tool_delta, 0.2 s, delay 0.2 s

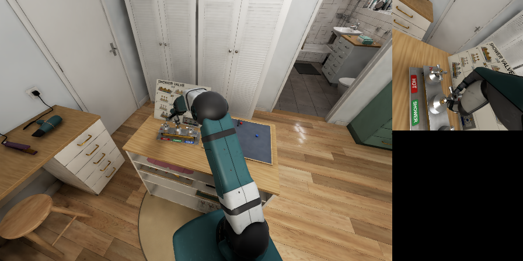R -126 638 717, 8 100 5, -48 0 88, 10, tips 16 29 124, 15 64 125, 7 44 66. Base. Head -16 46. Camera 775, 0 71 71, 100 0 0

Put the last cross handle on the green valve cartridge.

R502501517500499499490t501506499i501494498m500500500
